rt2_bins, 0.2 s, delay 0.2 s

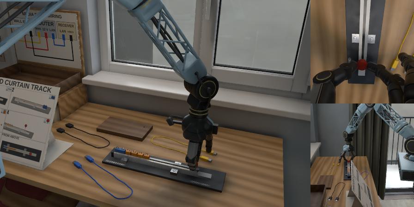R 659 -394 68, 0 0 -100, 97 22 0, 20, tips 0 -23 175, 30 95 176, 0 20 177, -30 94 176. Camera -115 -736 666, 76 50 -42, 55 -83 1

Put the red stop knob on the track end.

0 128 128 127 128 128 128 247 128 128 128 128 128 128 128 128 128 128 128 128
